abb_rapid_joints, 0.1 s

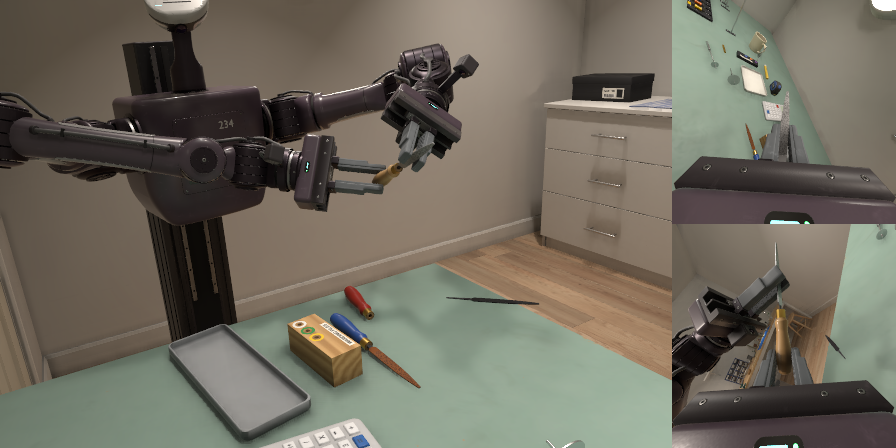R joints 111 39 -114 115 1 -30 -17, 590 61 197, 74 66 -13, 29 -49 -82, 21. L joints 103 42 -88 83 -32 17 133, 691 39 246, 53 -76 -37, -49 -63 60, 11. Torso joints 497. Camera 1190 -463 394, -77 56 -32, 61 79 -7
T_ROB_R: MoveAbsJ [111.5,39.1,-113.8,115.2,1.0,-29.6,-17.4], vmax, fine, tool0;
T_ROB_R: g_MoveTo 20.7;
T_ROB_L: MoveAbsJ [103.1,42.2,-88.0,83.4,-32.1,16.6,132.9], vmax, fine, tool0;
T_ROB_L: g_MoveTo 10.9;
Set_torso [496.8];

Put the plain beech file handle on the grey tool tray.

T_ROB_R: MoveAbsJ [106.3,40.4,-117.2,113.0,18.5,-25.2,-24.5], vmax, fine, tool0;
T_ROB_R: g_MoveTo 0.2;
T_ROB_L: MoveAbsJ [97.8,43.4,-84.9,81.2,-27.4,24.8,134.3], vmax, fine, tool0;
T_ROB_L: g_MoveTo 0.0;
